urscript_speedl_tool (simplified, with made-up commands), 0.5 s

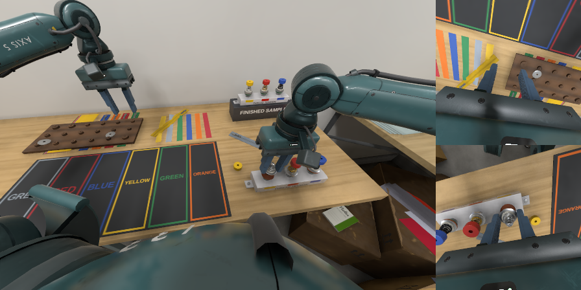R 139 308 226, -6 100 -1, -99 -6 -15, 33. L -289 238 397, 1 100 0, -98 1 -17, 43. Base. Head 15 45. Camera 383, 0 71 71, 100 0 0

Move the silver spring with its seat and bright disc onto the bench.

right: speedl(in_tool([0.000, 0.003, -0.057, 0.00, 0.00, 0.00]), a=5)
right: rq_move(254)
left: speedl(in_tool([0.000, 0.000, 0.000, 0.00, 0.00, 0.00]), a=5)
left: rq_move(156)
set_base([0.000, 0.000, 0.000])
set_head([0.00, 0.00])
